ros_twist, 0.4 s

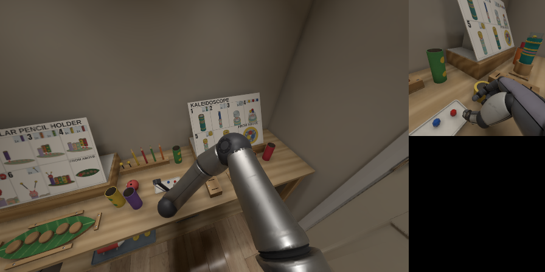R 516 -32 52, 65 22 -73, 31 -95 0, 12, tips 13 22 104, 13 56 105, 6 36 62, -9 33 55. Base. Head -19 39. Camera 132 -28 638, 73 -25 -64, -32 -95 0

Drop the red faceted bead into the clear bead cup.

twist: {linear: {x: 0.001, y: 0.000, z: -0.002}, angular: {x: 0.00, y: 0.00, z: 0.01}}
gripper: {position: 0.012}
thumb: {thumb_x: 0.000, thumb_y: 0.000, thumb_z: 0.000}
index: {index_x: 0.000, index_y: 0.000, index_z: 0.000}
middle: {middle_x: 0.000, middle_y: 0.000, middle_z: 0.000}
ring: {ring_x: 0.000, ring_y: 0.000, ring_z: 0.000}
cmd_vel: {linear: {x: 0.000, y: 0.000}, angular: {z: 0.000}}
head: {pan: 0.00, tilt: 0.00}
